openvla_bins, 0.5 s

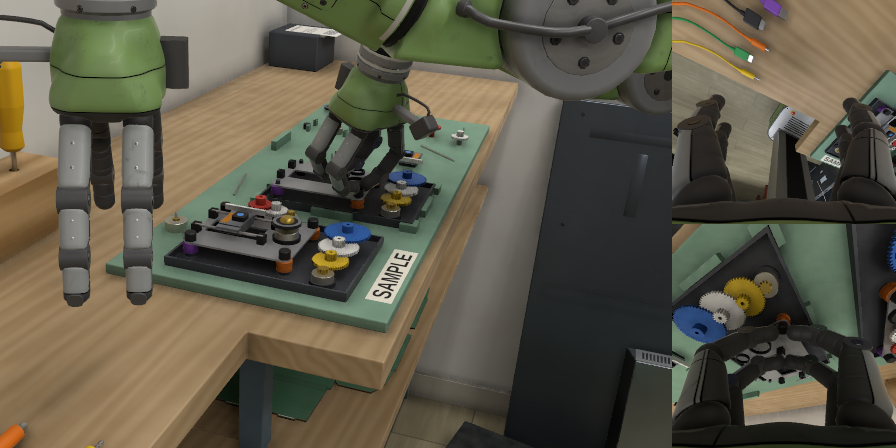R 13 -47 947, -24 80 55, -70 24 -67, 7, tips 18 -12 131, 18 11 131, -18 7 131, -18 -7 131. L -149 6 546, -6 91 40, -15 -40 90, 126, tips 18 74 147, 18 -74 147, -18 -74 147, -18 74 147. Base. Camera 374, 6 -92 -40

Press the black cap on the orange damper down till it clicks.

128 132 130 128 128 128 0 128 133 126 128 121 125 128 126 125 128 131 125 128 128 128 128 128 128 255 128 128 128 128 128 128 128 128 128 128 128 128 128 128 128
